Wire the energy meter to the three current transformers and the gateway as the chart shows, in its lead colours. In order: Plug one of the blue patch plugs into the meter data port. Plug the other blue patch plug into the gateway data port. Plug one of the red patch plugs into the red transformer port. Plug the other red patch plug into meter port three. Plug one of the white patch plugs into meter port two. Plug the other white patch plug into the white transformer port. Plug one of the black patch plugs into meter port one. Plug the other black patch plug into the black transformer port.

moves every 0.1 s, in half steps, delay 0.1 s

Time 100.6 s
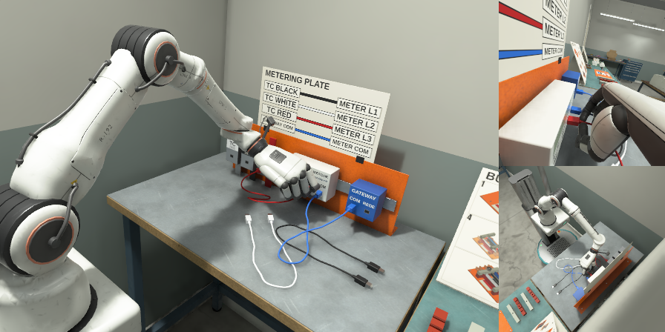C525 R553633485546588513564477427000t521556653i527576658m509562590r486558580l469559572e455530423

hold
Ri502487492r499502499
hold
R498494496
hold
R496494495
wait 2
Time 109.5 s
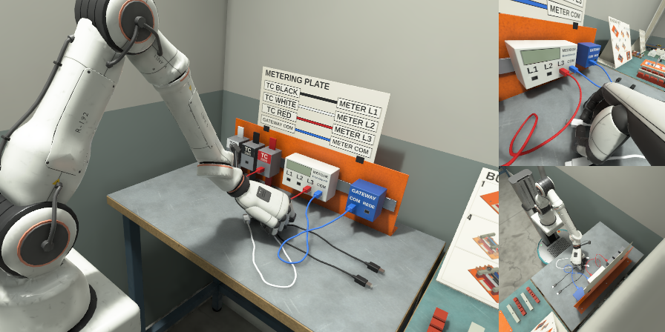C525 R530651474513590541597497476001t525549654i526582656m509561597r486557587l470557578e450514402

hold
Rm500500496r500501496l500501497
Rt501510495i502490495m500501497l500501497
R496494495t501511495m500501497r499501497
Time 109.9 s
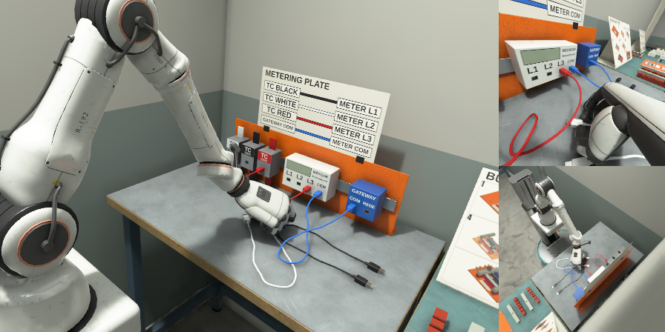C525 R530651474513590541597497476001t525549654i526582656m509561593r486558583l470558575e450514402

R492490490t501512495i502488495m500502498r499502498
R488484482l500500499
R485482476500502500500r500502499
R481472471500508500500
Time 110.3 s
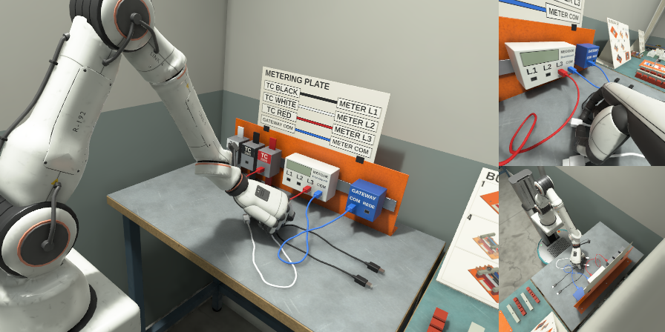C525 R528649472513590541597497476001t525550654i527581657m509563589r486560580l469559573e448512400

R477464466500514500500
R481452471500520500500
R489444481499526502500
R497440498499532502500
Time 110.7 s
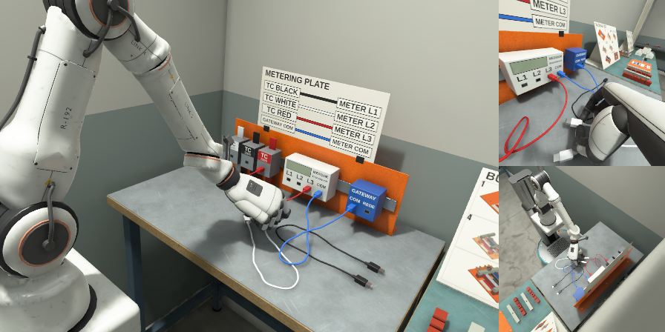C525 R524641465518590540594497466002t525550655i527581657m509564589r486561579l469559572e442508393

R507444514499534502500
R521452533501534503500
R532466547501536503500
R537484553499536502500
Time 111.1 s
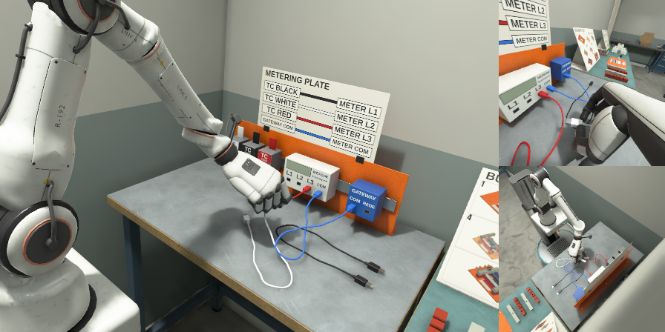C525 R526629468526590535582498443002t525550655i527581657m509564589r486561579l469559572e439507393

R540496557499534502500
R538508556502530501500
R535514549502522501500
R531514537501512498500
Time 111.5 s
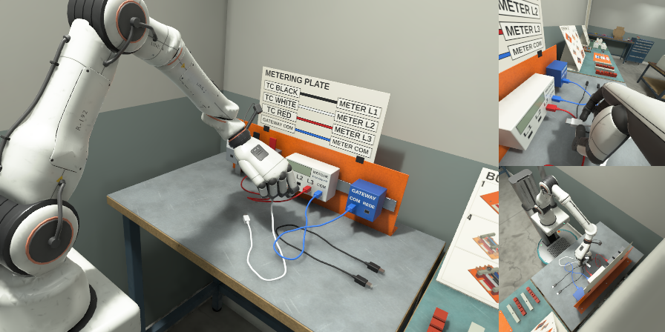C525 R535628479533590527565500424002t525550655i527581657m509564589r486561579l469559572e446516409

R523512527501504498500
R517508518
R511504512
R505502503
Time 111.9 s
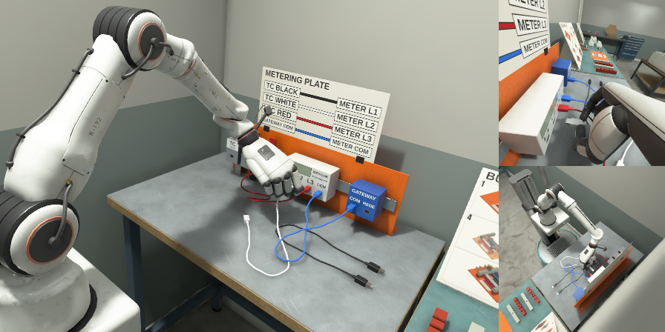C525 R540631486534591525560499420002t525550655i527581657m509564589r486561579l469559572e450523416

Ri502488494
R499498497
hold
R502498501
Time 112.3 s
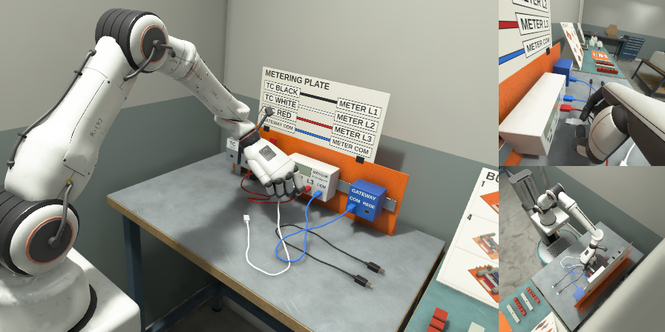C525 R541632487534590526561499420002t525550655i527581657m509564589r486561579l469559572e451524417

R508494510503494499500
R515492517502488501500
R515494514502490501500
R510498511
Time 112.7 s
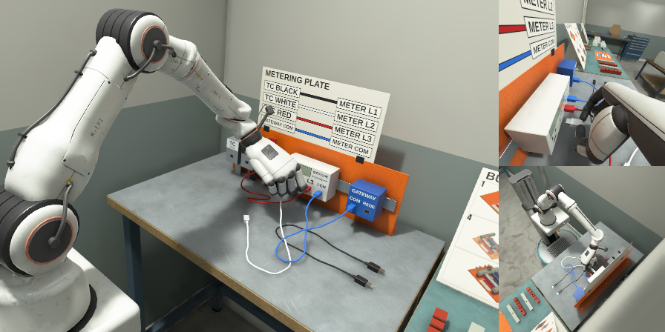C525 R543631489533590528564500423002t525549655i527581657m509564589r486561579l469559572e451524417

R507498507
R506498506
R504500501
R504502501
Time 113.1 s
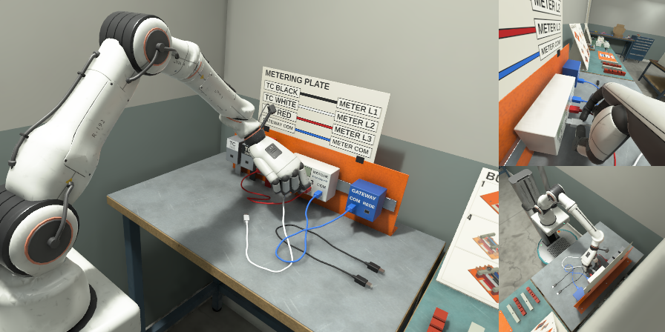C525 R544631491532590529565501424002t524550654i527581657m509564589r486561579l469559572e452525417

hold
hold
hold
Rt502512495i501488494
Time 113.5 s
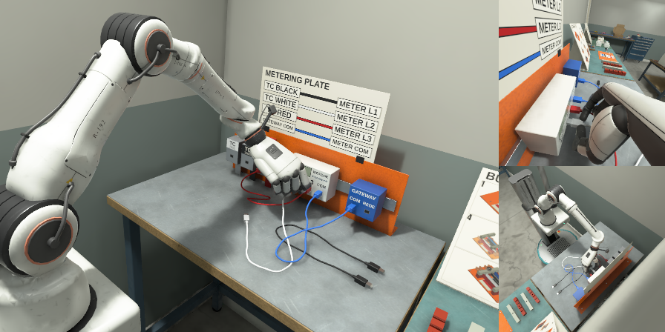C525 R545632492533590529565500424001t524550654i527581657m509564589r486561579l469559572e453525418

hold
R501498498t502511496i501489495
R502498501t502512495i502488494
R504498505
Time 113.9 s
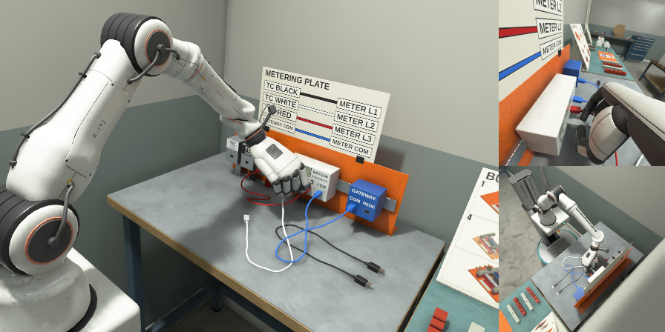C525 R545632492532590529566500424001t524550655i526581657m509564589r486561579l469559572e453525418

R506498509t502513494
R508498510
R507500507
hold
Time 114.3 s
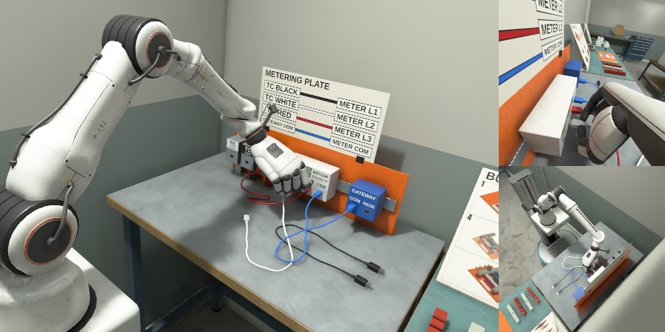C525 R545631493533590528565500424001t523550654i526581657m509564589r486561579l469559572e453526419

hold
R500500500500500500500t503512495
R498498496498500499500t502508497i501492496m500499504r500499502l501499502
R496496495495498497500t502502499i500500498m500497510r500497509l501497507
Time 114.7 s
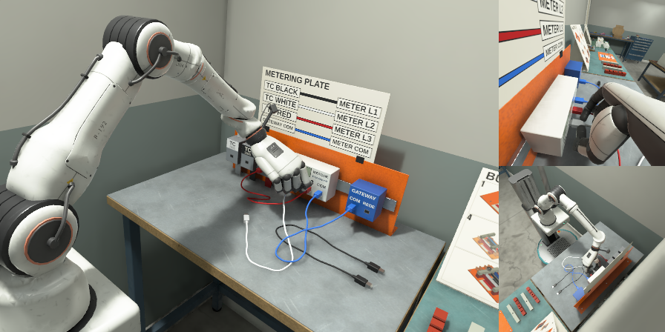C525 R546631493533590528565500424001t523550655i526581657m509564589r486561579l469559572e453526419

R494496494493498493500t501498500i499505500m500500511l502495508
R489500491489498488500t501497500i499505500m499500512l501498509
R487506487484500485500i499504500r500500503
R486506489482500484500r500500503l500501504
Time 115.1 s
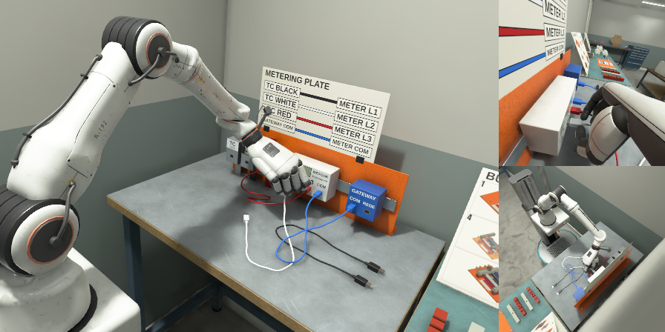C525 R545631491539590522566490425005t524547655i525586657m509562603r486558588l470555582e452527420

R490504493484498485500i500500499r500500503
R494502494i500499500r500500503
Rr500500503
Rt500501500r500499502
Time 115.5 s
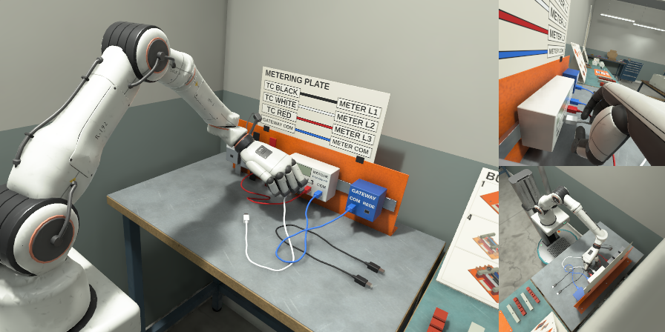C525 R543632490546588514565477427007t525546655i525588657m508562605r486558592l470556585e450529424

hold
Rt500503500i501497500
R501496498498500499500t500504500i501494500
R502494497t500504500
Rt500503500i500494499
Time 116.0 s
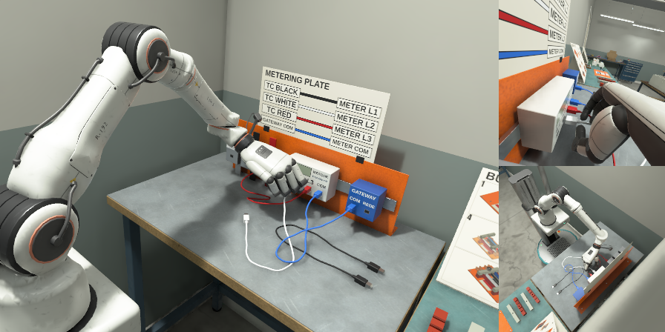C525 R543632490547588513565477427002t525550655i526584657m508562605r486557594l470556585e450529424

R499496497t499503500i500494500
Ri500494500
R500498500t500503500i501495500
R502502501t501504500i501494499
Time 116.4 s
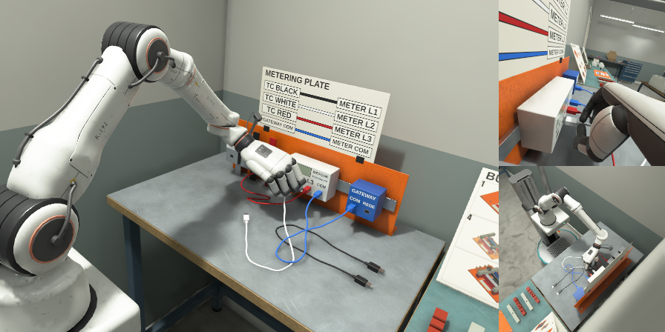C525 R543632490547587513565477427000t524553655i526578658m508562605r486557594l470556585e450529424

R502504504t501504500i501494499
R506502506t500501499i500497498
R510500511t501505497i501494496m500500497r500501497l500500498
R513500513500502500500t502506497i501493496m500500495r500500496l501500496
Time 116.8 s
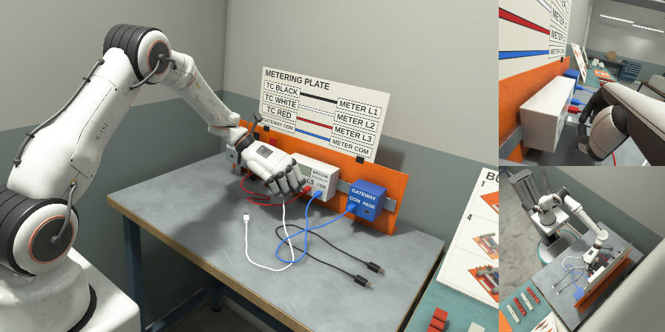C525 R544632490547588513564477427000t523554655i526576658m508562605r486557594l470556585e451530425

R514496516500504500500i501492496r500500496
R514494519503504499500t502507497m500500495r500500496l501501496
R516492523503502499500
Rt503508497i502490496m500500496r500501496l500501497
